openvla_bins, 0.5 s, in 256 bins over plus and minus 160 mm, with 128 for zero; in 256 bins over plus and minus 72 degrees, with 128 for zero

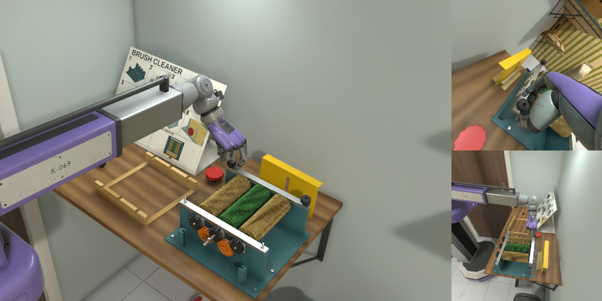R 17 29 1351, -4 81 59, 84 35 -42, 37, tips 14 20 122, 24 73 123, 6 72 123, -8 30 75, -17 31 66. Base. Camera 955, 5 -81 -59

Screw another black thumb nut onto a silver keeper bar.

128 128 129 130 91 101 93 130 131 128 128 128 128 128 128 128 128 129 129 128 128 132 128 128 128
